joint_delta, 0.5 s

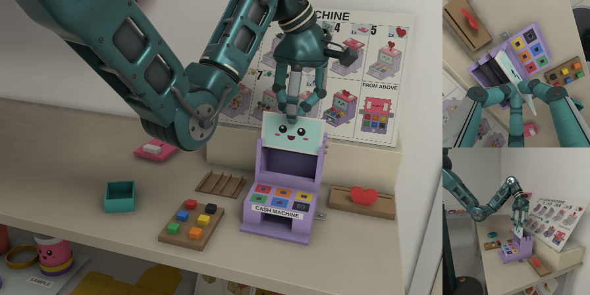R joints -17 32 109 -24 -108 -158, 524 88 195, -4 -1 -100, -94 34 3, 0, tips 0 -7 151, 10 6 152, -6 3 151. Torso joints 662. Base. Camera 31 -450 456, 49 77 -42, 85 -52 3

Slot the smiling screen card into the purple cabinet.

R495447467501581536515t500518489i475485481m523487481 B500500500
